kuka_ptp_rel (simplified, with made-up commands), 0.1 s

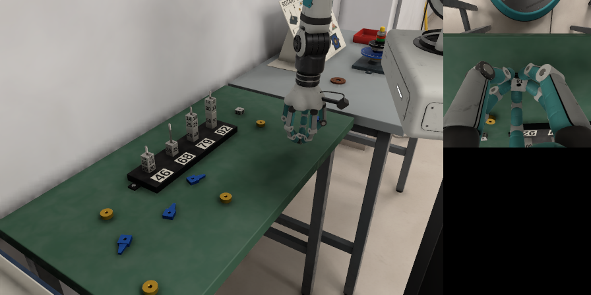R joints 39 43 135 25 2 -79, 305 -214 55, 2 3 -100, 97 26 2, 23, tips 0 -19 145, 16 -6 146, 12 16 146, -11 15 146, -14 -6 146. Torso joints 870. Base. Camera 295 741 599, 20 -83 -53, -97 -22 -2

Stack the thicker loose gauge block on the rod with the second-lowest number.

PTP_REL {A1 -0.40, A2 -0.29, A3 0.00, A4 -1.49, A5 0.27, A6 1.89}
GRIP(8.1)
